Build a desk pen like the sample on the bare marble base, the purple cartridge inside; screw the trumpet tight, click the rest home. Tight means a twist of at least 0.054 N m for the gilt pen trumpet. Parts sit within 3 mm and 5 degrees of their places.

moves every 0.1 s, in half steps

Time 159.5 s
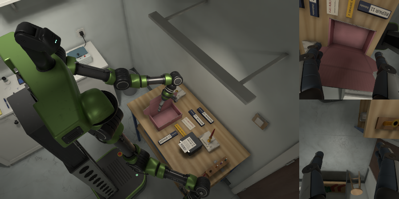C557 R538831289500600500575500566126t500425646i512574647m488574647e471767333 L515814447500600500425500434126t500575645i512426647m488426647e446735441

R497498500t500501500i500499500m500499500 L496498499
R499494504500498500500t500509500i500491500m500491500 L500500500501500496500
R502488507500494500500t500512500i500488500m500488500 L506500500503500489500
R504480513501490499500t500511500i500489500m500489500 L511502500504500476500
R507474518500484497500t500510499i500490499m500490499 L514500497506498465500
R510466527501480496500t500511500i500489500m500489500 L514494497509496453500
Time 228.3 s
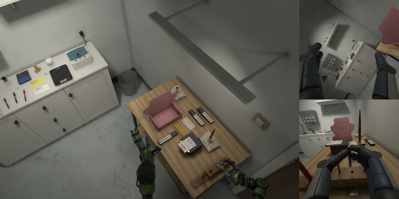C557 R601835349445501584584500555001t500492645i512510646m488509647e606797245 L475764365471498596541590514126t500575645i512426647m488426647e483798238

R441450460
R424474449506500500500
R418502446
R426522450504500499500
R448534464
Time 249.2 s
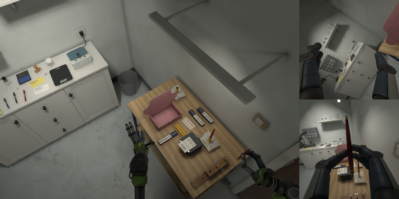C557 R606761336452494588588502548005t500490644i512513647m488513646e591799240 L467764375473498596541590513126t500575645i512426647m488426647e473798247

B507508497
B507508497
R500498497 B507509498
B507509498
B507509498
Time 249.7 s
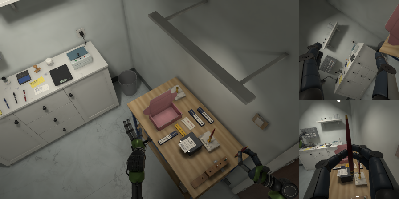C557 R603761338453494588588502547005t500490644i512513647m488513646e587799243 L464764379474498596541590513126t500575645i512426647m488426647e469798252

B507509497
B506509497
Rt500532479m500472485 B506508498
B506508498
B506507498
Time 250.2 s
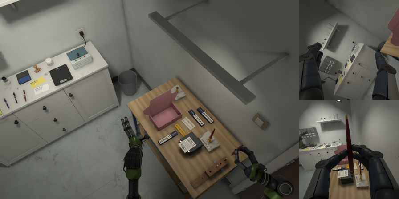C557 R599761341454494589589502546006t500490644i512513647m488513646e583799246 L461764382475498597541590513126t500575645i512426647m488426647e465798255

B506507498
B506507498
B505507498
B504506498
B504506498
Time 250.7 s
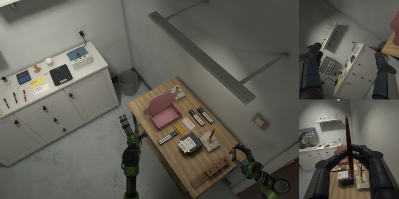C557 R597761343455494589589502546006t500490644i512513647m488513646e579799248 L459764386475498597541590512126t500575645i512426647m488426647e461798259

B504505498
B504505499
B504504499
B503504499
B502503499
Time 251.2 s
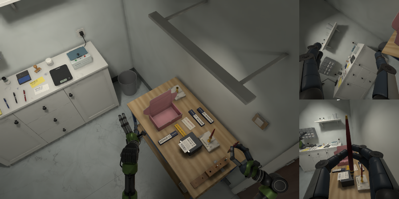C557 R595761345455494589589502545006t500490644i512513647m488513646e577799250 L457764388476498597541590512126t500575645i512426647m488426647e459798261

B502503499
hold
B501501500
hold
hold
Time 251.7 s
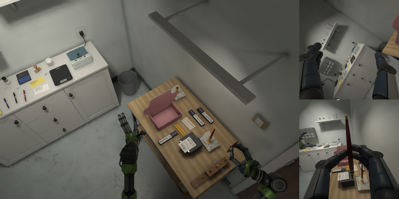C557 R594761345455494589589502545006t500490644i512513647m488513646e576799251 L457764388476498597541590512126t500575645i512426647m488426647e458798262

B501501500
hold
B501502499
B502503499
B503503499
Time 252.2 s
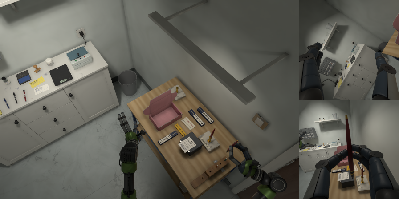C557 R594761345455494589589502545006t500490644i512513647m488513646e575799251 L456764389476498597541590512126t500575645i512426647m488426647e457798262

B503503499
B503504499
B503505499
B504505498
B504506498
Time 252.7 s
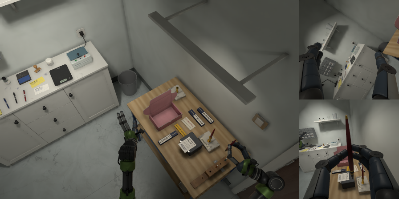C557 R592761347456494589589502545006t500490644i512513647m488513646e573799253 L455764391477498597541590512126t500575645i512426647m488426647e455798264

B505506498
B505507498
B506507498
B506508498
B506507498
